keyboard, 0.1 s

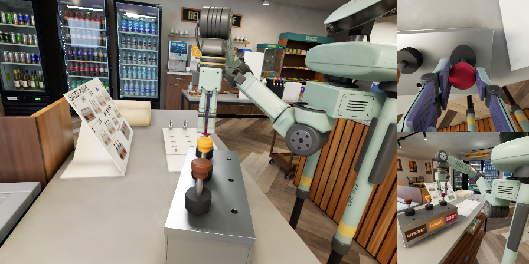R 37 176 562, 0 100 -1, 13 1 99, 33. Base. Camera 397, 3 34 94, 100 -8 0

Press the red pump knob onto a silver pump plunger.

> r4 x33
